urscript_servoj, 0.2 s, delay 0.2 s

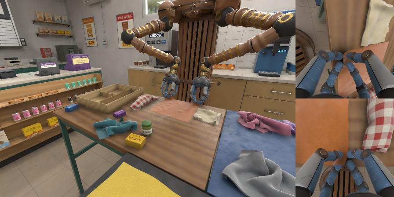R joints 18 78 -136 131 27 -84 -93, 430 -35 29, 44 0 -90, -64 -71 -31, 24, tips 0 -22 179, 22 0 179, 0 22 179, -22 0 179. L joints 49 80 -145 139 12 -76 -20, 429 196 29, 43 0 -90, 64 71 31, 23, tips 0 21 179, 21 0 178, 0 -21 178, -21 0 178. Torso joints 436. Base. Camera 1348 400 391, -77 -53 -36, -56 83 -2
servoj([0.3163, 1.3662, -2.3697, 2.2873, 0.4783, -1.4588, -1.6176]) # right
rq_move(224) # right
set_thumb([0.000, -0.022, 0.179]) # right
set_index([0.022, 0.000, 0.179]) # right
set_middle([0.000, 0.022, 0.179]) # right
set_ring([-0.022, 0.000, 0.179]) # right
servoj([0.8566, 1.3899, -2.5297, 2.4191, 0.2177, -1.3257, -0.3532]) # left
rq_move(226) # left
set_thumb([0.000, 0.021, 0.179]) # left
set_index([0.021, 0.000, 0.178]) # left
set_middle([0.000, -0.021, 0.178]) # left
set_ring([-0.021, 0.000, 0.178]) # left
set_torso([0.436])
set_base([0.000, 0.000, 0.0000])

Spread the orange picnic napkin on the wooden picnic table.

servoj([0.3182, 1.3637, -2.3700, 2.2965, 0.4795, -1.4603, -1.6135]) # right
rq_move(209) # right
set_thumb([0.000, -0.028, 0.179]) # right
set_index([0.029, 0.000, 0.179]) # right
set_middle([0.000, 0.029, 0.179]) # right
set_ring([-0.028, 0.000, 0.179]) # right
servoj([0.8550, 1.3880, -2.5322, 2.4262, 0.2239, -1.3341, -0.3527]) # left
rq_move(209) # left
set_thumb([0.000, 0.028, 0.179]) # left
set_index([0.028, 0.000, 0.178]) # left
set_middle([0.000, -0.028, 0.179]) # left
set_ring([-0.028, 0.000, 0.178]) # left
